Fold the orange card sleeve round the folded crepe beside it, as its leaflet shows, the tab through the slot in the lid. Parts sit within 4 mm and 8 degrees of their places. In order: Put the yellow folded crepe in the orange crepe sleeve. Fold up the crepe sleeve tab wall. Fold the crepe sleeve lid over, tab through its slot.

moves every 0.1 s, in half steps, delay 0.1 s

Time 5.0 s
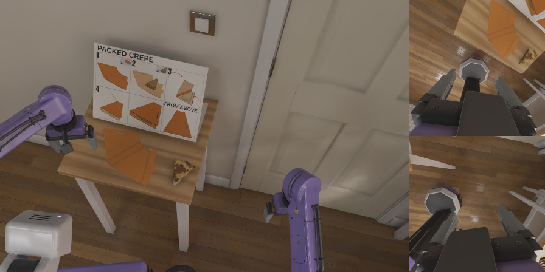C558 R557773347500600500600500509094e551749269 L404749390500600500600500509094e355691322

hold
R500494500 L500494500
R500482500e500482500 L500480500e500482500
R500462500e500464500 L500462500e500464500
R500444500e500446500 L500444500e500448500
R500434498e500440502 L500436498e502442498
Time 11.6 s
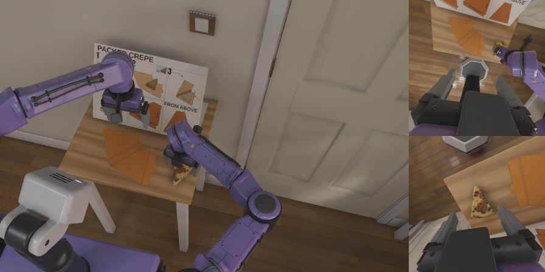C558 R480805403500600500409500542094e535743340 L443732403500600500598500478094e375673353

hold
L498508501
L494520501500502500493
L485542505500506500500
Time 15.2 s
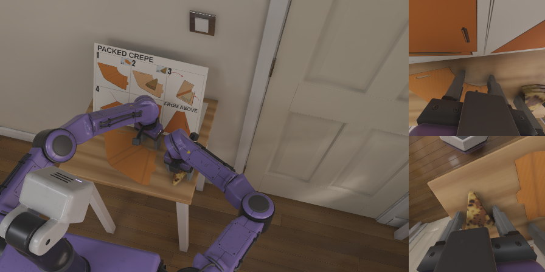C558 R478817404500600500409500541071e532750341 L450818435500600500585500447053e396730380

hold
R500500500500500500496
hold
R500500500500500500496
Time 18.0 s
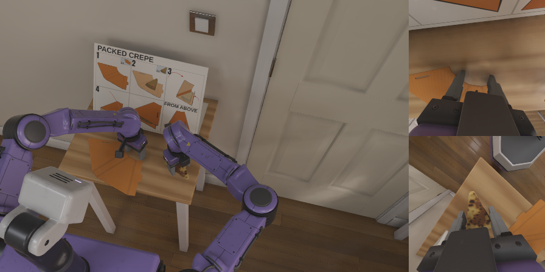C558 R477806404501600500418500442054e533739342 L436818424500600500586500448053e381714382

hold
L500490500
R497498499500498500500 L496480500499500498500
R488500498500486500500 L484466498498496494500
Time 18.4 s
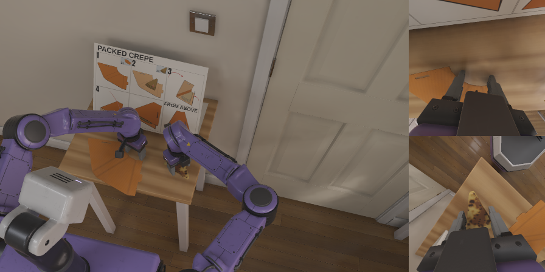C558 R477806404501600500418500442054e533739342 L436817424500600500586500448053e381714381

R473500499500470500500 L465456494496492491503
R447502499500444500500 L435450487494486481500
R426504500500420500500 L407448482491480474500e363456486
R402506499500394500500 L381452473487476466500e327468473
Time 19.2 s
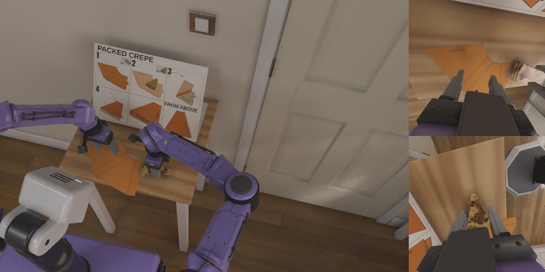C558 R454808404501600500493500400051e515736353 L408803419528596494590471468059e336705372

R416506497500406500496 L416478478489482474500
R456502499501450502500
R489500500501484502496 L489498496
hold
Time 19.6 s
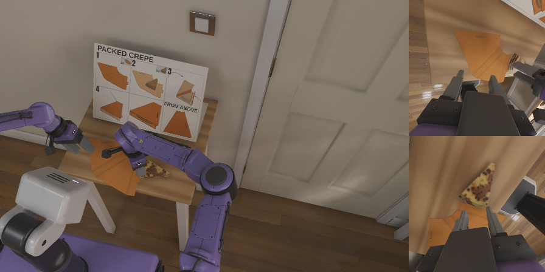C558 R440809404501600500543500410039e507735356 L394799415543590492588457479059e323708365

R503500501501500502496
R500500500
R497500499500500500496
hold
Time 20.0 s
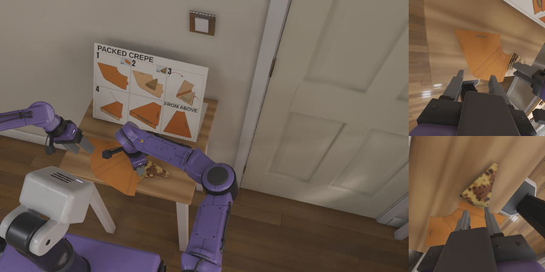C558 R441809404500600501544500410031e507735356 L394799415542590492588457479059e323708365

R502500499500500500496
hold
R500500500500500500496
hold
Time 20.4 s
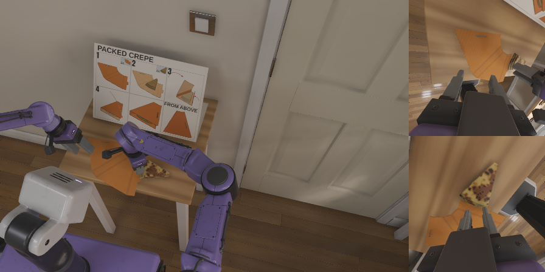C558 R441809404500600500544500410023e507735356 L394799415542590492588457479059e323708365

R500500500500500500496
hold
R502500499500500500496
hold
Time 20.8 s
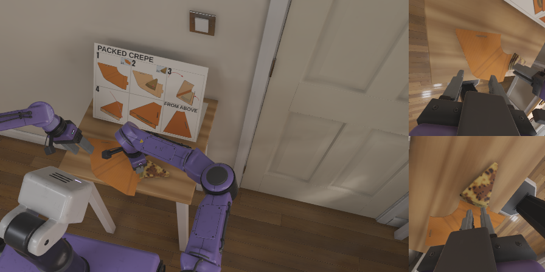C558 R441809404500600500544500410015e507735356 L394799415542590491588457479059e323708365

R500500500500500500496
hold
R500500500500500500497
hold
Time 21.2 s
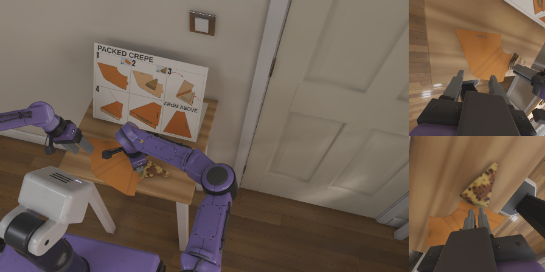C558 R441809404500600500544500410006e507735356 L394799415542590492588457479059e323708365

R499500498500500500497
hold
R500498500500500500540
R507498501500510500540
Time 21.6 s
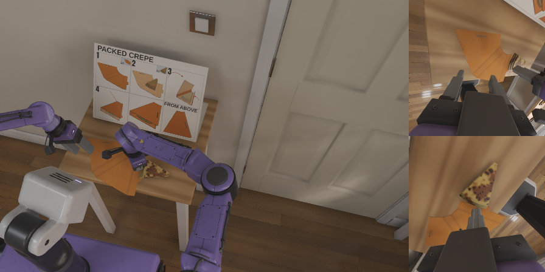C558 R441809404500600500544500410000e507735356 L394799415542590492588457479059e323708365

R516496502500522500540
R531494502500544500540
R545492504500564500500
R556492504500578500500
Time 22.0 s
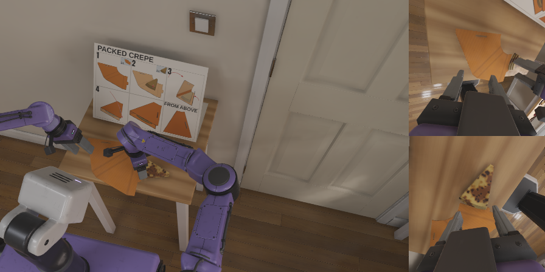C558 R444808404500600500530500405080e510735355 L394799415542590491588457479059e323708365

R560492507500584500500
R552492504500574500500
R541494504500558500500
R525496502500536500500
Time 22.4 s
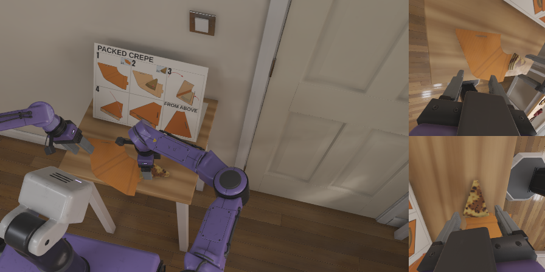C558 R453807405500600500485500401080e517735352 L394799415542590491588457479059e323708365

hold
hold
hold
hold
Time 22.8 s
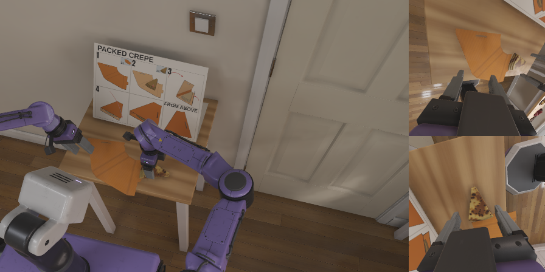C558 R455807405500600500474500403080e518736352 L394799415542590492588457479059e323708365

R501514497500498500500
R500530496498498501497
R500548496
R500554496498498501500
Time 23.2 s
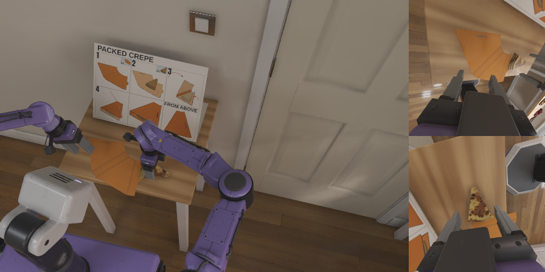C558 R455810405500600500475500403077e518737352 L394799415542590492588457479059e323708365

R501546497
R499534498
R500516500
hold
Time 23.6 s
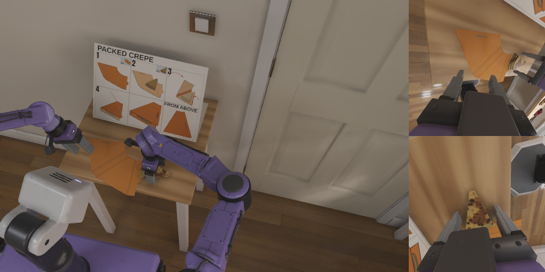C558 R455817404500600499476499403077e517741352 L394799415542590492588457479059e323708365

hold
R500500500500500500496
hold
hold
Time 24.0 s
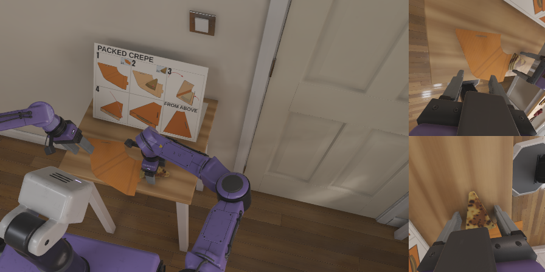C558 R455817405500600499476499403073e517741352 L394799415542590492588457479059e323708365

R500500500500500500496
hold
R500500500500500500496
hold
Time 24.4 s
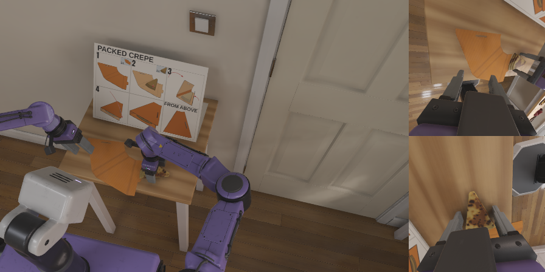C558 R455817405500600499476499403065e517741352 L394799415542590492588457479059e323708365

R500500500500500500496
hold
R500500500502500499496
hold
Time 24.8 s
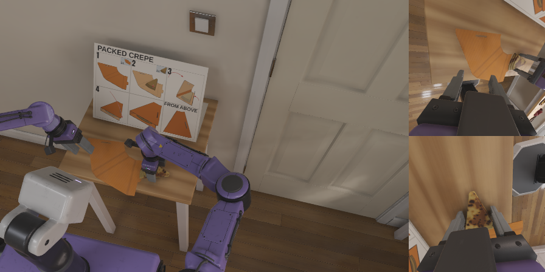C558 R455817405500600499476499403057e517741352 L394799415542590492588457479059e323708365

R502500499500498500496
hold
hold
hold
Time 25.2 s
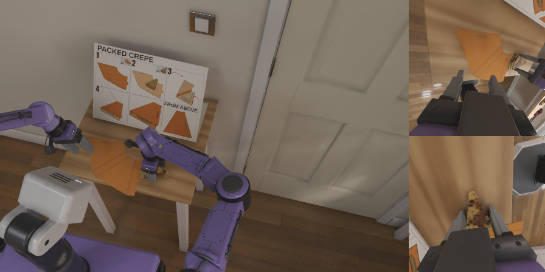C558 R455817405500600499476499403056e517741352 L394799415542590492588457479059e323708365

R500500500500500500496
hold
hold
R499492498 L492498497499498498500
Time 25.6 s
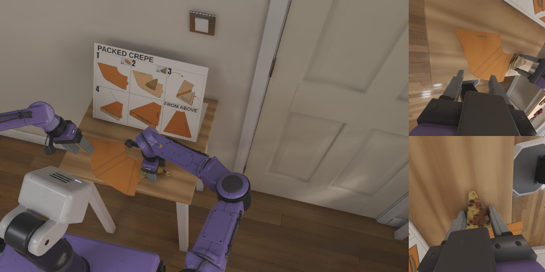C558 R455817405500600499476499403055e517741352 L394799415542590492588457479059e323708365

R499482498500500500506 L483494496498496494500
R496468500500496500500 L471492493497494493500
R489458500500488500500 L464488492498494490500
R474456500500468500500 L464490492498494490500
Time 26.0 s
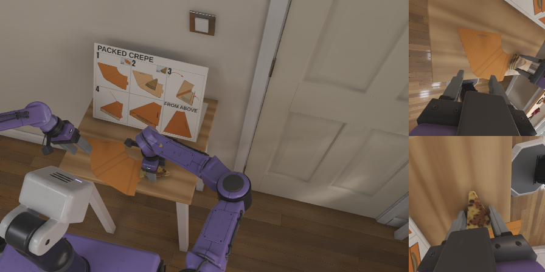C558 R455814404500600499478499403054e517739352 L391798415545589491587454482059e319710361

R458460499500448500500 L469492494496494491500
R436474497500422500500e453484518 L481494497498496494500
R420488498501402502500e443492518
R409502496501386502500e426498521 Le497502497
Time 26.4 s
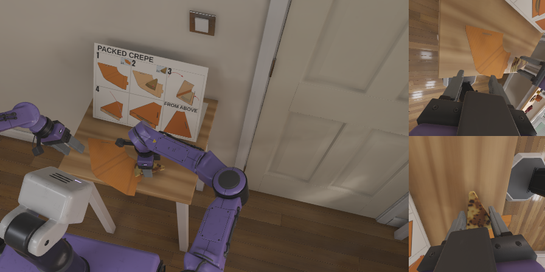C558 R448808404500600499509499400054e511735355 L386797414549587492585450485059e315712358

R404506496501382502500e421496519
R409508496501388502500e420498517
R420504496500400500500e429498511 Le499502498
R438502499500424500500 L499500498
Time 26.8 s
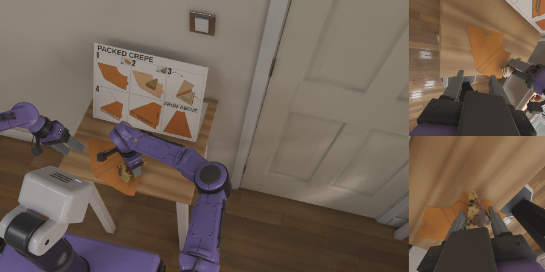C558 R432809404500600499567500426054e498735358 L386797414549587492585450485059e314713358

R458502499500446500500
R478504499501470502500
hold
hold
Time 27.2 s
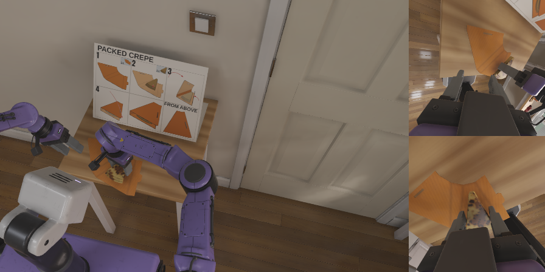C558 R425810404500600499586500450054e493735358 L386797414549587492585450485059e314712358

R500498500500498500500
hold
hold
R500500500
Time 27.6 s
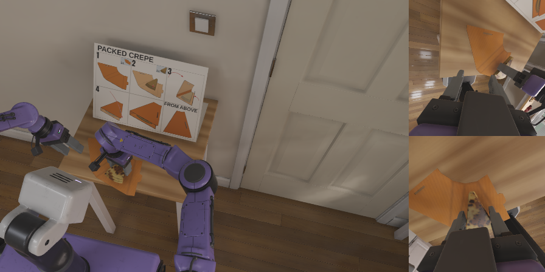C558 R425810404500600499587500451054e493735358 L386797414549587492585450485059e314712358

hold
hold
R499512498500502500500
R497524499500504500500
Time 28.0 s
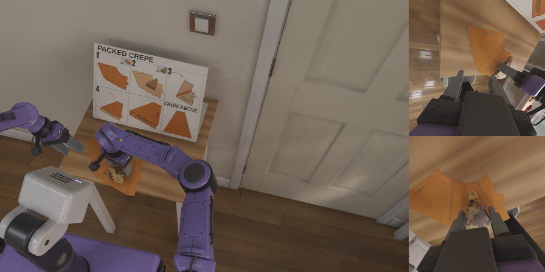C558 R425810404500600499587500451054e493735358 L386797414549587492585450485059e314712358

R497534499500506500500
R498536501
R498530501
R500520500500502500516
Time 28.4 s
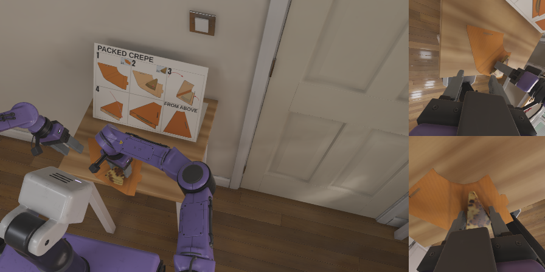C558 R425815404500600499586500449054e491738358 L386797414549587492585450485059e314712358

R500510500
hold
hold
hold
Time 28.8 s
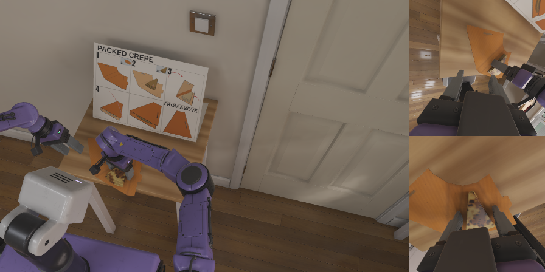C558 R425817404500600499585500448070e491739358 L386797414549587492585450485059e314712358

hold
R500494500
R500486500
R500474500503500501500
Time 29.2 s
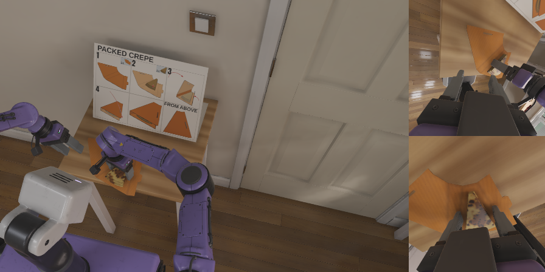C558 R425817404500600499585500448070e491739358 L386797414549587492585450485059e314712358

R501466497503500503500
R505458491510504509500
R508456483521508517494
R516460471538516532500
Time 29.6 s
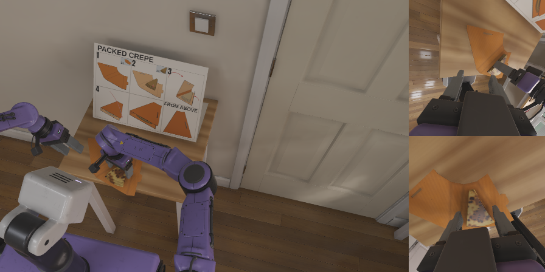C558 R425811404497600503585504447068e497736358 L386797414549587492585450485059e314712358

R522466460553522547495
R525474448565528559500e672538438
R526480439573530567495e658558422 L502498499
R520486435573530567500e628560423
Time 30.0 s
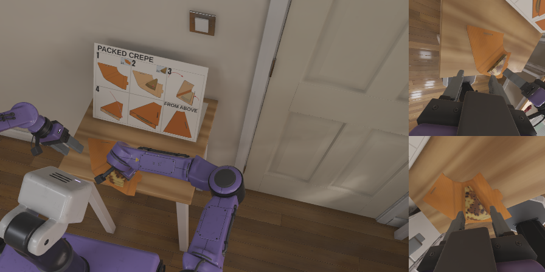C558 R429806398476591534572540444054e522739349 L386797414549587492585450485059e314712358

R514490437570526566500e595576422
R509496441566524561494e569604418
R510502443563524560500
R513506444562526558500
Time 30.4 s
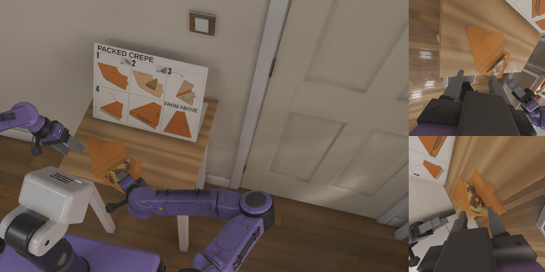C558 R431805388458558570543581459048e536754336 L386797414549587492585450485059e314712358

R514514448561526556497
R513528451559524551500
R511540460551520543500
R507548475538514532500
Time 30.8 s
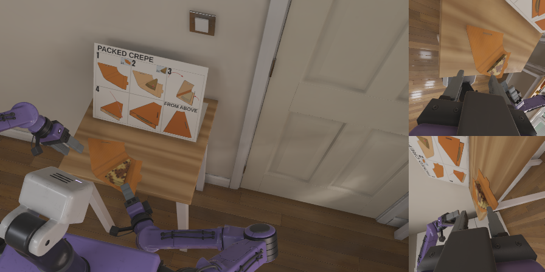C558 R434807380458518589512598486045e536774322 L386797414549587492585450485059e314712358

R504546489524510520500
R502538499
R501526502
R502514504
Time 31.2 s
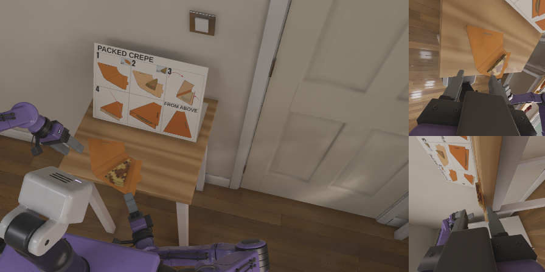C558 R434814378462500592500600500045e532780319 L386797414549587492585450485059e314712358

R501508502502500499500
hold
R500500500
hold
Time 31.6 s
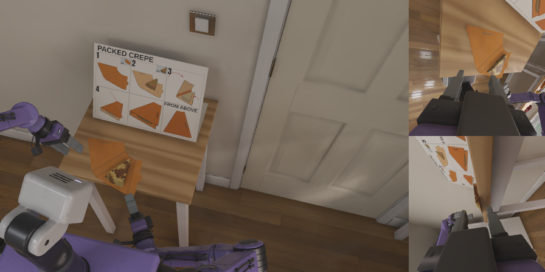C558 R435815378462499593500600500045e531780319 L386797414549587492585450485059e314712358

hold
hold
R501504506500500500492
R502508514498500501479
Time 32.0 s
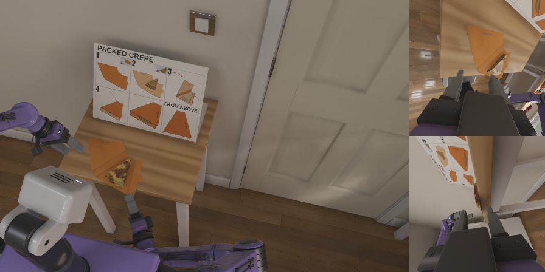C558 R434815378462499592500600501045e531780319 L386797414549587492585450485059e314712358

R502512525
R503512531497502499494
R504510529499502498500
R503506523
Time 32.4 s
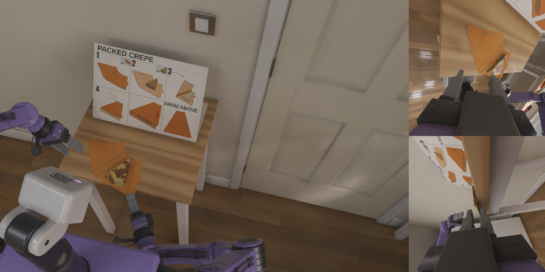C558 R435817382462500593500600500018e530780321 L386797414549587492585450485059e314712358

R504504514500500500500
hold
R501500502
R500500500500500500482
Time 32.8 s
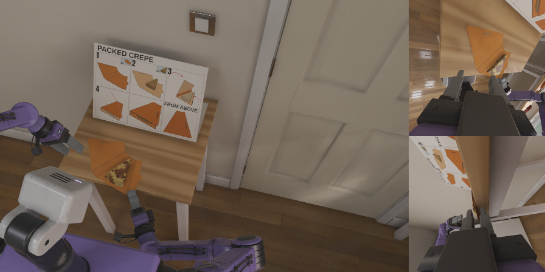C558 R435818385463500593500600500018e530779322 L386797414549587492585450485059e314712358

hold
hold
hold
hold
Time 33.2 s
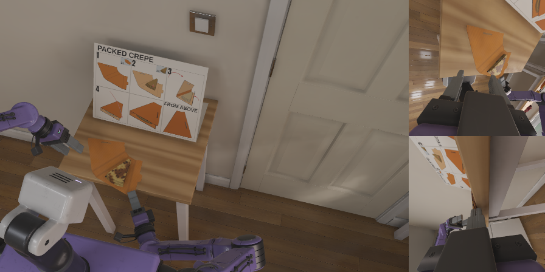C558 R435818385463500593500600500001e530779322 L386797414549587492585450485059e314712358

hold
R500500500499500494500
R500498500499500487500
R500498500496500476500
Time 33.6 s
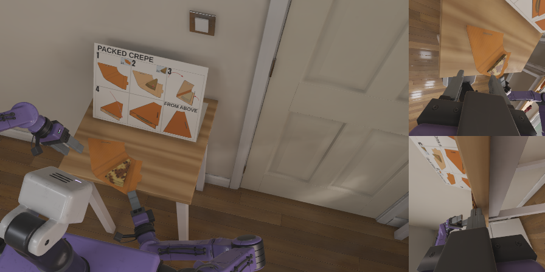C558 R435818385463501593502600500001e530779322 L386797414549587492585450485059e314712358

R500496500496500467500e509490500
R498496501495500459500
R497496499495500454500
R497496499494500452500
